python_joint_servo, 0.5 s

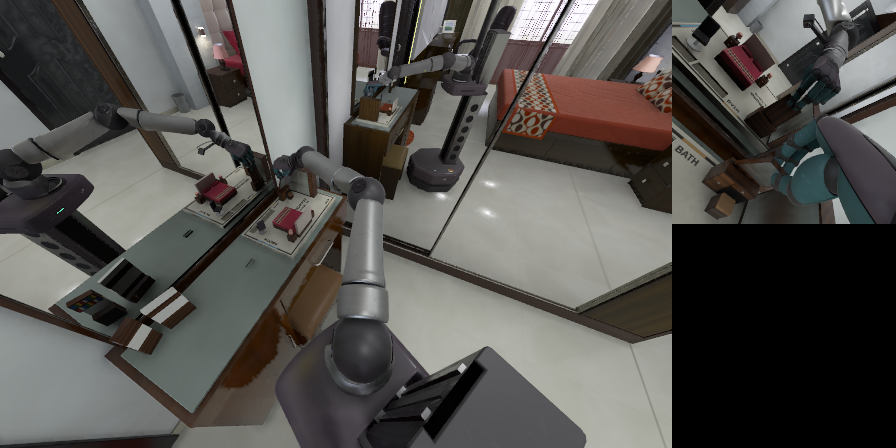R joints 43 78 62 44 -30 31 -58, 817 -216 152, 35 -12 -93, 83 49 25, 1, tips 14 37 125, 23 54 125, 6 52 125, -10 43 56, -22 41 51. Torso joints 669. Base. Head -38 48. Camera 5 104 775, 53 -41 -75, -61 -79 0
arm.servo_j([0.751, 1.356, 1.076, 0.772, -0.527, 0.548, -1.008])
arm.gripper.move(0.001)
arm.move_thumb(0.014, 0.037, 0.125)
arm.move_index(0.023, 0.054, 0.125)
arm.move_middle(0.006, 0.052, 0.125)
arm.move_ring(-0.010, 0.043, 0.056)
arm.move_little(-0.022, 0.041, 0.051)
torso.move(0.669)
base.move(0.000, 0.000, 0.000)
head.move(-0.657, 0.843)

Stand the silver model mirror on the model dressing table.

arm.servo_j([0.631, 1.333, 0.963, 0.646, -0.577, 0.660, -0.930])
arm.gripper.move(0.000)
arm.move_thumb(0.014, 0.052, 0.120)
arm.move_index(0.022, 0.048, 0.123)
arm.move_middle(0.005, 0.043, 0.119)
arm.move_little(-0.021, 0.041, 0.051)
head.move(-0.655, 0.843)
